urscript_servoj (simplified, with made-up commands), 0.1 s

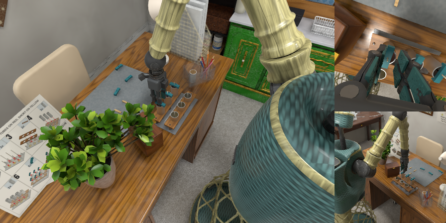R joints 146 10 -1 128 -26 -18 28, 567 -276 161, 0 -1 -100, -17 -99 1, 26. Torso joints 646. Base. Camera 296 335 942, 21 -56 -80, -95 -32 -3
servoj([2.5444, 0.1750, -0.0221, 2.2421, -0.4521, -0.3220, 0.4851])
rq_move(197)
set_torso([0.646])
set_base([0.000, 0.000, 0.0000])

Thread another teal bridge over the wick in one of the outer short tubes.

servoj([2.5518, 0.2378, -0.0150, 2.1735, -0.5105, -0.4083, 0.3767])
set_base([0.000, 0.000, 0.0004])
